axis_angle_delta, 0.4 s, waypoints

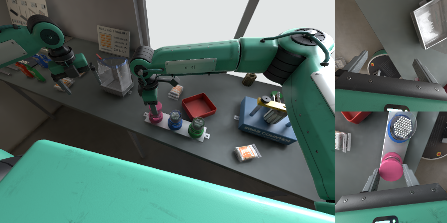R 447 153 101, 3 -8 -100, -97 -24 -1, 54. L 433 450 158, 0 0 -100, 69 -72 0, 110. Base. Camera 125 21 539, 56 14 -81, 24 -97 0

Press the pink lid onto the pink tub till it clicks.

right position: 0.0 0.1 -1.0; rotation: 0.97 0.25 0.00 4.5; gripper: 4.8
left position: 0.0 0.0 0.0; rotation: -0.18 0.00 0.98 0.4
base: 0.0 0.0 0.0
